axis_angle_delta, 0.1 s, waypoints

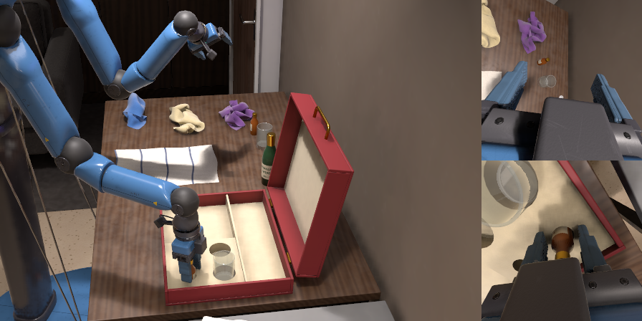R 563 -332 60, 5 -1 -100, -22 -97 0, 46. L 504 374 409, 27 74 -62, 85 11 51, 94. Base. Camera 853 -1522 1172, -11 84 -53, 99 14 1

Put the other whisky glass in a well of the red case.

right position: 0.0 0.0 1.5; rotation: -0.44 0.75 0.49 0.3
left position: 0.6 0.3 -0.4; rotation: 0.02 0.46 -0.89 2.8
base: 0.0 -0.1 0.0
